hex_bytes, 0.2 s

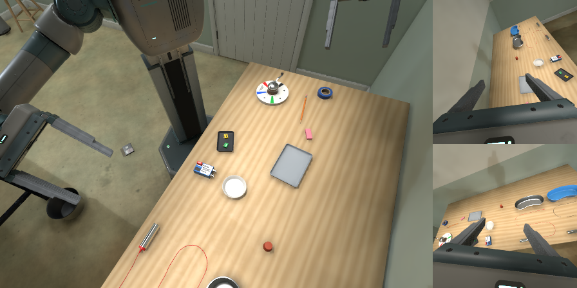R -305 416 201, 69 69 -23, -61 38 -69, 110. L 323 389 532, -19 61 -77, -87 26 42, 117. Camera 819, -8 84 53, 100 9 0

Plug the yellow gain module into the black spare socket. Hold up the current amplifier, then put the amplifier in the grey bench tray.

6B16C196083579770E35D82F9619D86E37EF8F4221
